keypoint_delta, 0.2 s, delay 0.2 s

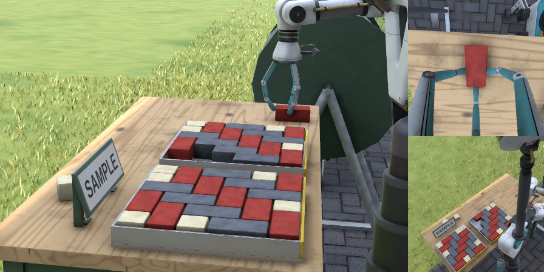R 251 482 1993, 0 100 0, -59 0 -81, 51, tips 0 -33 198, 27 18 199, -26 15 198. Base. Camera 518, 0 28 96, 100 -2 0

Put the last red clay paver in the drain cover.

R499494499492499488510499512t500526493i470478488m528484490 B500500500
